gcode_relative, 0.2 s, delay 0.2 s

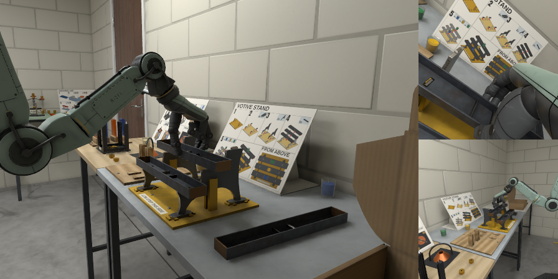R 570 147 143, 1 -2 -100, 99 16 1, 45, tips 19 24 149, 31 87 150, 8 88 150, -13 51 67. Base. Camera 292 -689 329, 37 91 -18, 93 -38 1

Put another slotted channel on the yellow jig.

G91 G1 X-0.3 Y0.6 Z-2.0 A0.0 B0.0 C0.0 S30.2
M100 (thumb) -1.0 -7.0 2.5
M100 (index) 1.1 4.7 1.5
M100 (middle) 0.1 2.7 0.8
